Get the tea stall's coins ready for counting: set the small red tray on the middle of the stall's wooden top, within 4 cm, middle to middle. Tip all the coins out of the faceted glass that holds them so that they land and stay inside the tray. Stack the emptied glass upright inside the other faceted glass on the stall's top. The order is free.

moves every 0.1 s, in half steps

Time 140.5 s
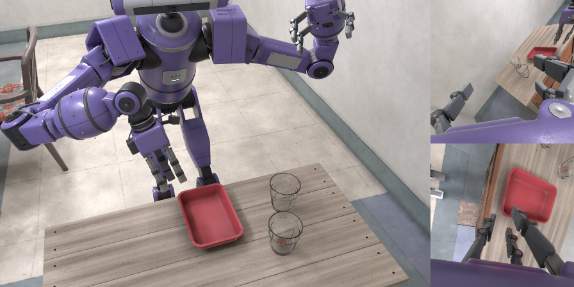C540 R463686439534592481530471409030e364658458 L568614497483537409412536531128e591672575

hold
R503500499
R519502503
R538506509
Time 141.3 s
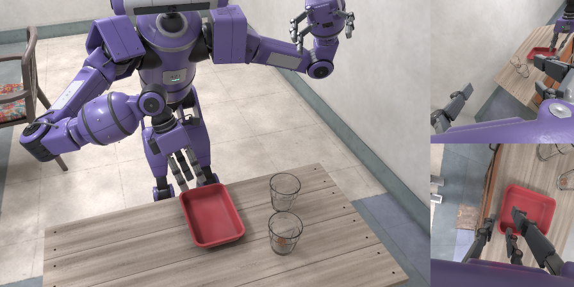C540 R477690442533592481529471409030e377663452 L568614497483537409412536531128e591672575

R530540495
R520542492
R513536493
R509524496
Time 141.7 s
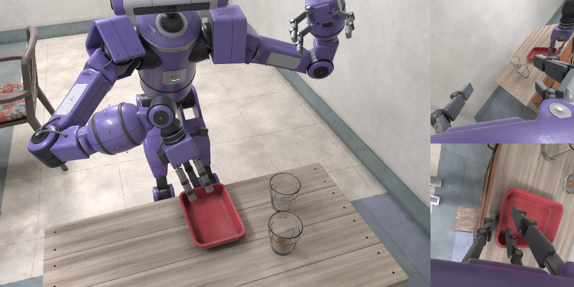C540 R482698440533592481529471409030e381668452 L568614497483537409412536531128e591672575

R504512497
R500504500
hold
hold
R500500500500500500476
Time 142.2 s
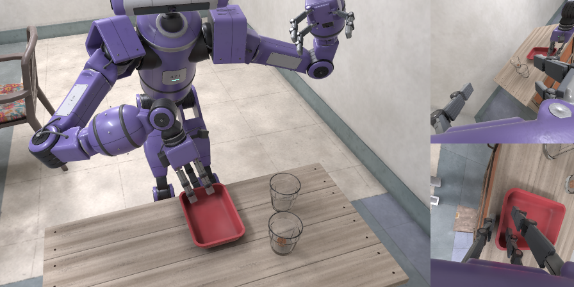C540 R482699440534592481529471409030e381669452 L568614497483537409412536531128e591672575

hold
hold
hold
hold
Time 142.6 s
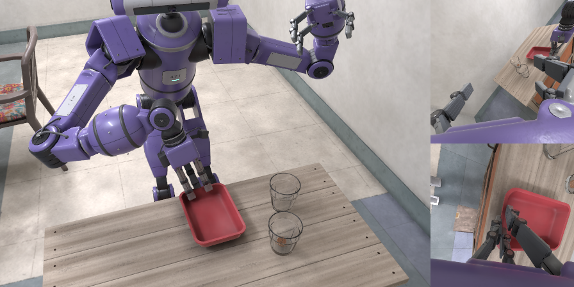C540 R482700440533592481529471409003e381669452 L568614497483537409412536531128e591672575

hold
R501494498
R502476492500502500497
R504460480502504501500
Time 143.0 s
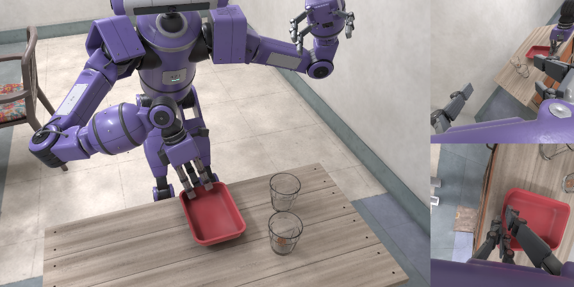C540 R482697440533592481529471409003e382668452 L568614497483537409412536531128e591672575

R511458454504508502500
R518468428504514502500
R520488415504516500500
R519508417504514500500
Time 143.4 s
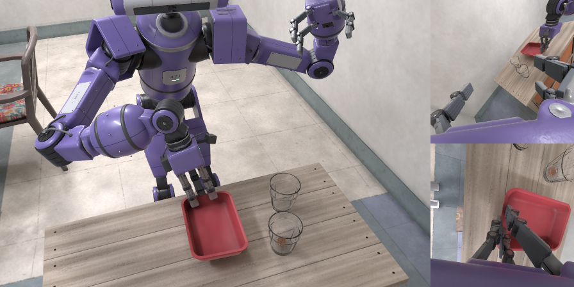C540 R486691423530594482520476405002e389664448 L568614497483537409412536531128e591672575

R513528437502508501500
R508538459500504500500
R504536480
R501526494
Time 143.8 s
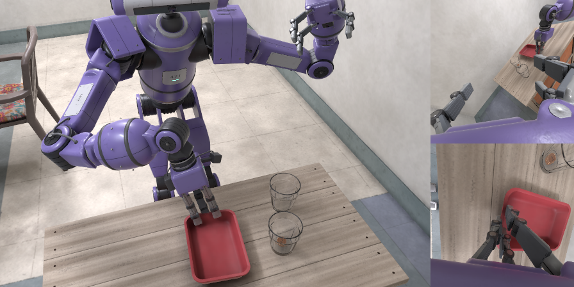C540 R488698415529594483517477404002e392666448 L568614497483537409412536531128e591672575

R500514500
hold
hold
hold
R500500500500502500524 L492510485502498501484
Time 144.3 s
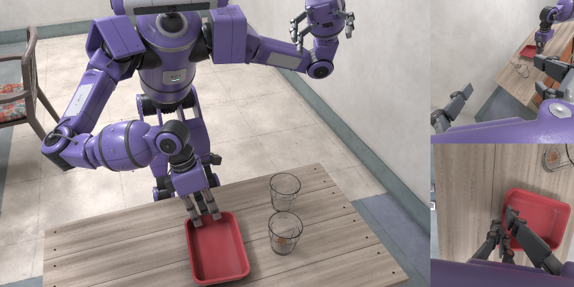C540 R488699416530594482517476404002e392667448 L568614497483537409412536531128e591672575

L485524465504498502500
L475536444504496505500
L471544430506492506500
R498498499 L466550423508490506500
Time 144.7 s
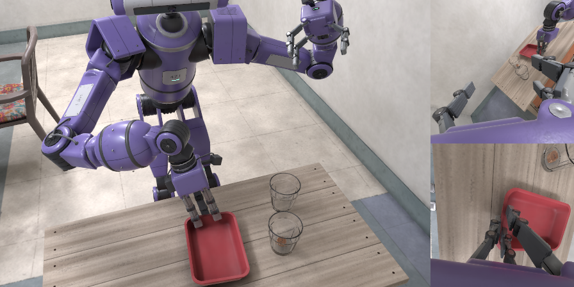C540 R488699416529594482516476404014e392667448 L564621485485540410410533529115e591672574

R498496499 L465552420510490507500
R495486502 L465554420511488508500
R486470504 L465554420512488511500
R469448506 L466552419512488511500
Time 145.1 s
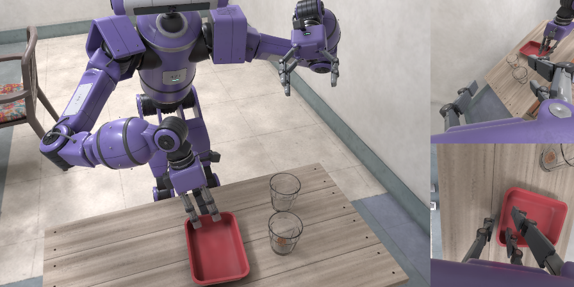C540 R486696416529594482516476404030e391665448 L556633467490547412406524524112e594664572

R452434506500502500500 L466552419512486511500e514438465
R435432499502512501500 L467552421513486509500e511432454
R422440493502522501500 L468552424513486509500
R416450487500530500500 L471552423512486511500e501456430
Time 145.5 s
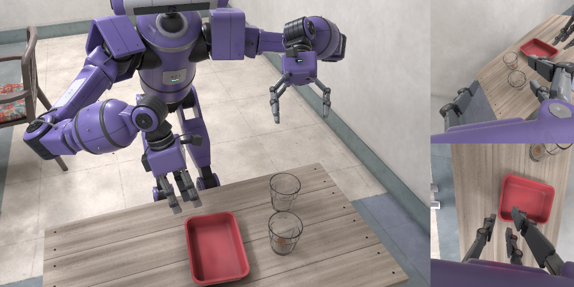C540 R473681416528594479508476403030e381657449 L549645450496556417402515515112e596648562

R415462485500536500500 L471554421512488511500e492508405
R417472481502538501500 L471554419510488510500
R420478480502536501500 L470556416510488510500
R418482479500536500500 L469556418511488508500
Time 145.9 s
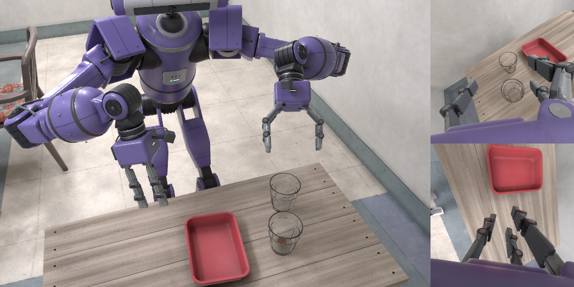C540 R455675412521594473481476405030e369651454 L543657432499563422400506506112e593654539

R414484479500536500500 L470556421510490507500
R415488477500534500500 L476554426508492506500
R419490477502530501500 L482550432506492506500
R433494481502522501500 L489542444
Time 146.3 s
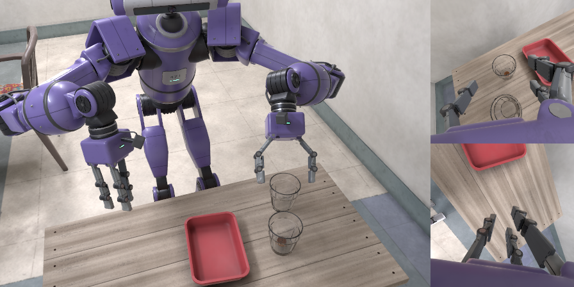C540 R438672407515594468459477412030e358646461 L538668417500567426400501501112e584662522

R448496484499514502500 L493534458501498503500
R471498491499506502500 L497520476
R490498497500502500500
R500500500
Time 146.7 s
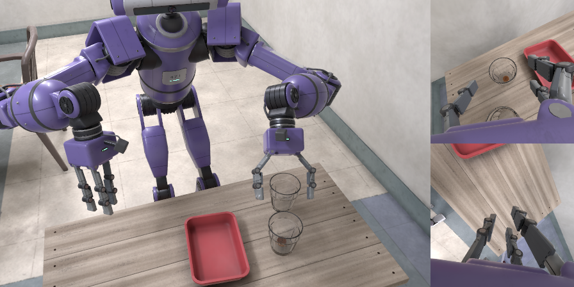C540 R429671404511594468451477416030e354644464 L537674410501568427400500499112e582665518

hold
L498500499
hold
Le507484504
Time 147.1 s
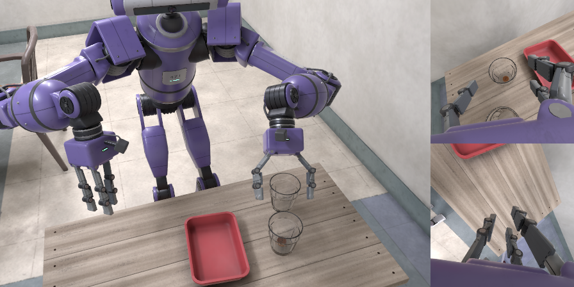C540 R429671404511594468451477416030e354644464 L537674409501568427400500499112e581665518

Le516460508
Le521440511
R499500502 Le519432510
Le517432511
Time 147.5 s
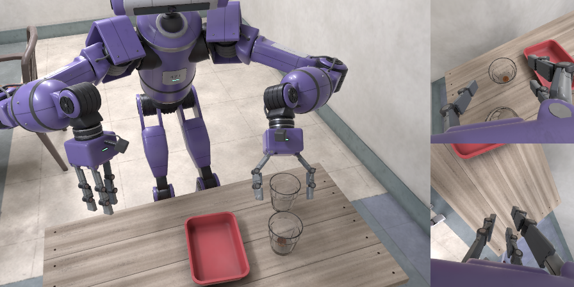C540 R429671405511594467451477416030e354644464 L537674409501568427400500499112e585654520

Le511438508
Le508442506
Le504442505
Le503450506
